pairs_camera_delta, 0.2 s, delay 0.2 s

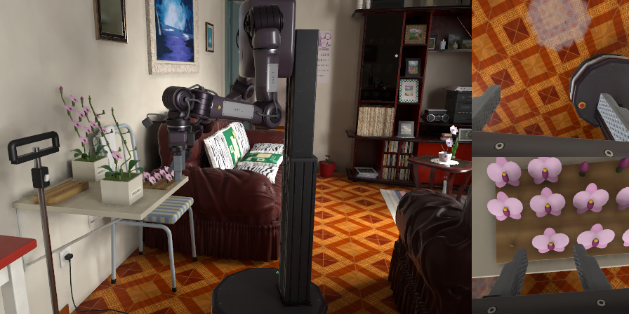R -299 53 1770, -49 81 31, 22 -23 95, 51. L -163 40 1084, 0 97 23, -6 -23 97, 110. Base. Camera 542, 0 -97 -23

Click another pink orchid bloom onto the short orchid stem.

R: position x=-23 y=+21 z=+11 rotation rx=-0.5 ry=-0.4 rz=-0.1 | L: position x=+0 y=+0 z=+0 rotation rx=+0.1 ry=+0.0 rz=-0.1
